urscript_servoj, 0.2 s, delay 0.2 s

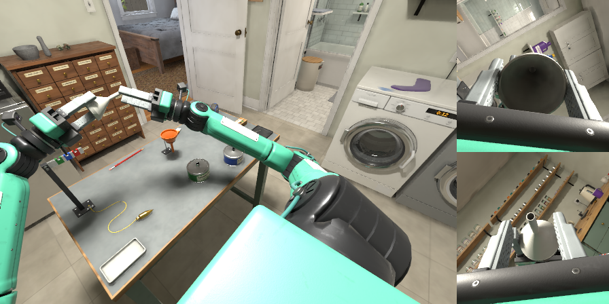R joints 26 51 -15 110 148 -17 152, 649 -285 360, 65 66 39, 65 -21 -73, 46. L joints 54 -6 -34 73 109 -46 -9, 670 -208 357, 3 -97 26, -60 19 78, 66. Torso joints 597. Camera 109 -68 596, 47 -59 -66, -78 -63 0
servoj([0.4541, 0.8972, -0.2594, 1.9114, 2.5904, -0.2996, 2.6506]) # right
rq_move(148) # right
servoj([0.9410, -0.0995, -0.5884, 1.2724, 1.9107, -0.8098, -0.1538]) # left
rq_move(101) # left
set_torso([0.597])

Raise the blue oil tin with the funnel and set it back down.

servoj([0.1243, 0.9938, 0.0340, 1.9171, 2.5926, -0.5334, 2.5419]) # right
rq_move(115) # right
servoj([0.9514, -0.0888, -0.6031, 1.2812, 1.9075, -0.8019, -0.1351]) # left
rq_move(107) # left
